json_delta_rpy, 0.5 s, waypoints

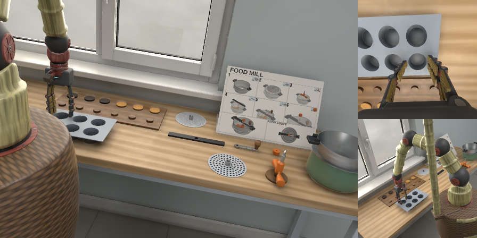R 460 356 58, -1 -1 -100, -47 89 -1, 63. Base. Camera -222 -603 668, 76 46 -47, 57 -81 13

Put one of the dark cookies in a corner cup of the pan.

{"arm": {"position": {"x": 139.9, "y": 126.7, "z": 16.0}}, "base": {"forward": 0.1, "left": 0.0, "turn_left": 0.0}}
